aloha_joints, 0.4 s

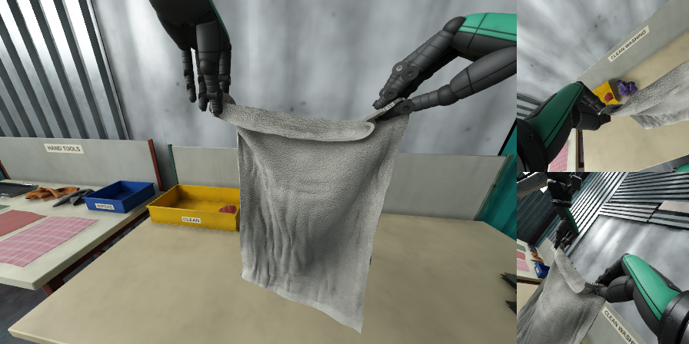R joints 162 81 -119 126 128 -27 -5, 397 -122 1398, 48 62 -62, 39 49 78, 0, tips 15 36 126, 22 51 126, 4 48 126, -12 47 122, -28 49 109. L joints 135 40 -72 100 91 -107 60, 398 118 1400, 11 0 -99, -99 0 -11, 0, tips 15 -38 125, 19 -53 126, 4 -49 126, -12 -47 122, -28 -49 109. Torso joints 302. Base. Head 9 17. Camera 123 14 1397, 92 14 -36, 15 -99 -1
[2.354, 0.706, -1.255, 1.748, 1.597, -1.862, 1.042, 0.00, 0.015, -0.038, 0.125, 0.019, -0.053, 0.126, 0.004, -0.049, 0.126, -0.012, -0.047, 0.122, -0.028, -0.049, 0.109, 2.829, 1.419, -2.069, 2.196, 2.232, -0.469, -0.084, 0.00, 0.015, 0.036, 0.126, 0.022, 0.051, 0.126, 0.004, 0.048, 0.126, -0.012, 0.047, 0.122, -0.028, 0.049, 0.109, 0.302, 0.000, 0.000, 0.000, 0.152, 0.301]

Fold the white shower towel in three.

[2.228, 0.659, -1.047, 1.777, 1.497, -1.999, 1.056, 0.00, 0.018, -0.063, 0.115, 0.020, -0.037, 0.120, 0.005, -0.041, 0.122, -0.012, -0.047, 0.122, -0.028, -0.049, 0.109, 2.373, 1.461, -1.546, 2.229, 2.108, -0.523, 0.015, 0.00, 0.017, 0.063, 0.116, 0.020, 0.037, 0.120, 0.005, 0.042, 0.123, -0.012, 0.047, 0.122, -0.028, 0.050, 0.109, 0.264, 0.000, 0.000, 0.000, 0.153, 0.301]
